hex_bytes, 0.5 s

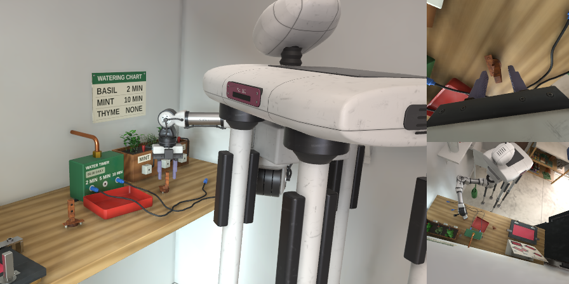R -153 490 1460, 1 100 -1, 97 0 24, 44. Base. Camera 554, 1 23 97, 100 -5 0

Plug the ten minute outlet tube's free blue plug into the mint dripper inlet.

8829C34BB7F99729497C8800800800
